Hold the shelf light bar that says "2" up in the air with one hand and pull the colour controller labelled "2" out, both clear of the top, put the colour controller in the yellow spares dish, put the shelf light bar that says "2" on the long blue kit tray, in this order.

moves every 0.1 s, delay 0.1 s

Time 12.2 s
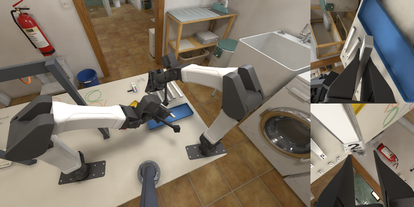C552 R486624369424557530436441451036 L521627337555553564459585466009

R495507500
hold
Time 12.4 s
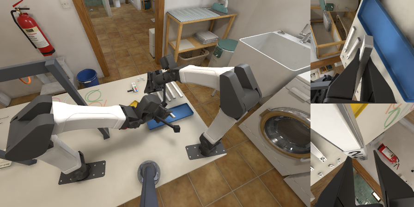C552 R485626370424557530436440451036 L521628337555554564458584465009

R499503500
R499503500500501499472
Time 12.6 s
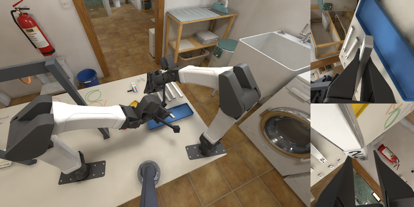C552 R485626370424557530436441451036 L521628337555554564458584465009

hold
hold
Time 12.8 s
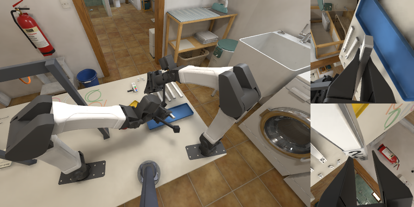C552 R485626370424558530436441451020 L521628337555554564458584465009

hold
R499503500
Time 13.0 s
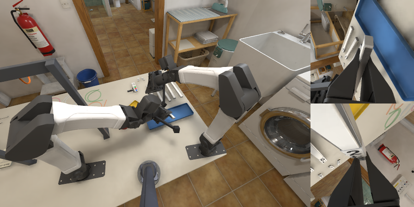C552 R485627370424558530436441451011 L521628337555554564458584465009

R499503500499500500496
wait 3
R498498505502501501500 L505498496500502499500
R497493511505502502500 L508498490498505498500
R495490513507502503500 L510498487498506498500
R493486516509502504500 L512497483497508497500
R492483519510502505500 L514497479496509496500
R491480523512503506500 L517496475496511496500
R490477526513503506500 L518496472495512496500
R489475528514504507500 L520495469495513495500
R488473530515504507500 L522495466495514494500
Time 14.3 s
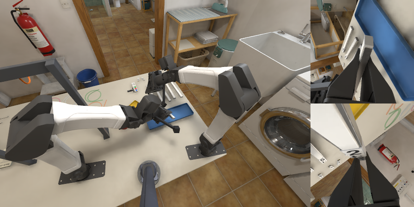C552 R485627371424558531435441451011 L522628335556554562457584465009

R487472532516504508500 L524495464494515494500
R489473529
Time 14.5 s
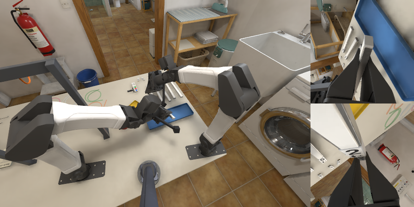C552 R484626372424557532435442451011 L523628334558554561458584466009

hold
R499494508504502501500 L503497499
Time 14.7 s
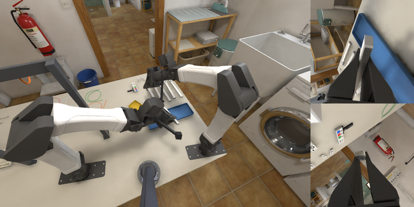C552 R482621377422549538438443446011 L527627327565555553457584467009

hold
R500497505503501500500 L501497499
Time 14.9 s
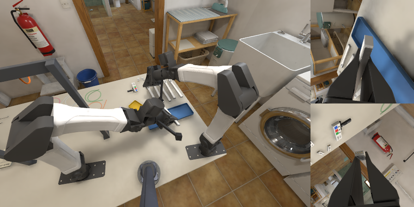C552 R482620378422548540438444446011 L527627326565555552457584466009

R500502504505501496500 L493497495500501499500
R501508504507500492500 L484498489
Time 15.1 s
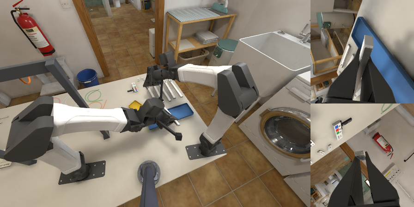C552 R482620378422548540437444446011 L527627326565555552457584466009

R500512501507499489500 L473497481501502499500
R498514499507498487500 L464496478502502499500
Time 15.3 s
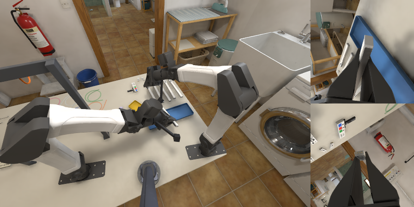C552 R482623378426552543434452443011 L523628323565555552456583467009

R497516497507498487500 L460496475
R495518495506498487500 L459498474502501500500
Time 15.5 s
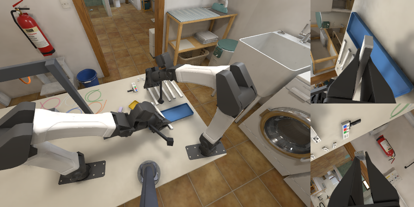C552 R482625378429555544431458441011 L517627320566555552456584468009

R490521490506499487500 L458500473503502501500
R485524485506499488500 L458500474
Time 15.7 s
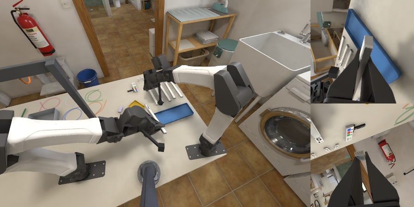C552 R481628377433559545429467438011 L509627315566554552456584469009

R481526481506498489500 L457500473502501501500
R481527481505498489500 L457500474502501501500
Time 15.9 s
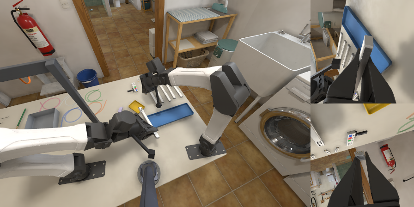C552 R477633373439563548426477436011 L499627308567554552455584471009

R482525483504499490500 L459500476502501501500
R484524484504499491500 L461501478502501501500
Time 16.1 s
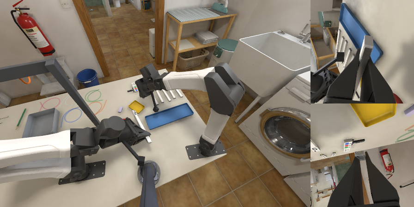C552 R473638370443565550426485435011 L490626303567553552454584473009

R485518487503499494500 L469501482
R486513490503499496500 L477502486501501501500
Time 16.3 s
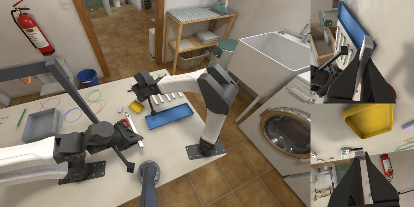C552 R471643367447568551425491434011 L483626299567553552453585474009

R491507494 L487501492
R496503498501500499500
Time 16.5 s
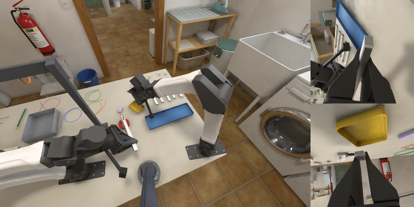C552 R468646365448568551426493434011 L479627296567554552452584474009

hold
hold
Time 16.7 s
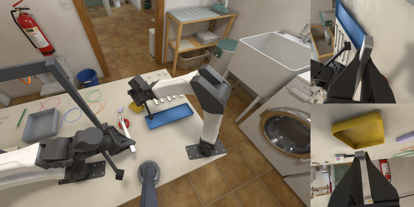C552 R468646364448568552426494433011 L479627296567554552452584475009

R493507502
R488513503499500500500
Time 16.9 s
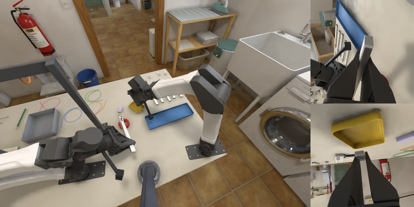C552 R468646364448568552426494433011 L479627296567553552452584475009

R491518501498500500500
R498518499498500499500
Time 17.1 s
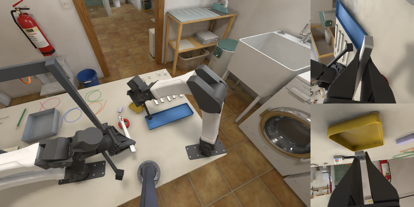C552 R465649365448569551426493433011 L479627296567553552452584475009

R500515499
R500513499500500500517
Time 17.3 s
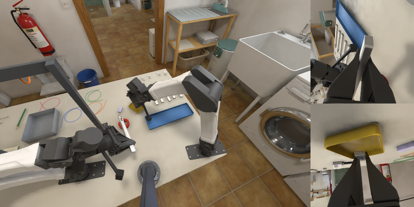C552 R465652365449570550426493433011 L479627296567553552452584475009

hold
R501507498
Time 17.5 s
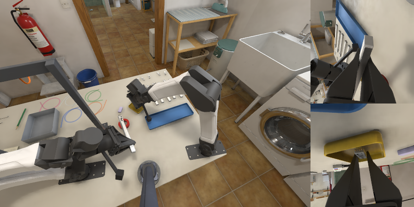C552 R465653365448569551426493433026 L479627296567553552452584475009

R502507498
hold
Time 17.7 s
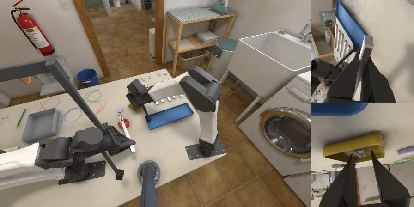C552 R465653365448568551426493433028 L479627296567553552452584475009

hold
R502496497 L508500507500499499500
R504484497498500499503 L516501515500497499500
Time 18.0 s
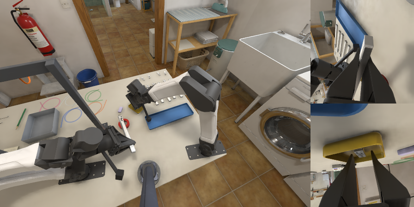C552 R465653365448569551426493433028 L479627297567553552453584474009

R512471497496501503500 L525500524501496500500
R520461497494501508505 L532498531501496500500
